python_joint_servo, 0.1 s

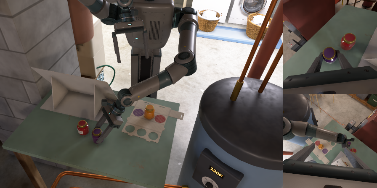R joints 141 30 -114 127 -81 59 72, 526 -64 374, 47 18 -87, 37 -93 0, 128. L joints 84 -2 -109 65 82 -32 -164, 734 -231 31, 33 -55 -77, -86 -51 0, 57. Torso joints 780. Base. Camera 1425 -8 951, -75 -1 -67, -4 100 3
right.servo_j([2.467, 0.521, -1.985, 2.215, -1.411, 1.021, 1.264])
right.gripper.move(0.128)
left.servo_j([1.474, -0.035, -1.900, 1.140, 1.433, -0.557, -2.868])
left.gripper.move(0.057)
torso.move(0.780)
base.move(0.000, 0.000, 0.000)

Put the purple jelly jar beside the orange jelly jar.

left.servo_j([1.487, -0.030, -1.895, 1.153, 1.437, -0.568, -2.864])
left.gripper.move(0.045)
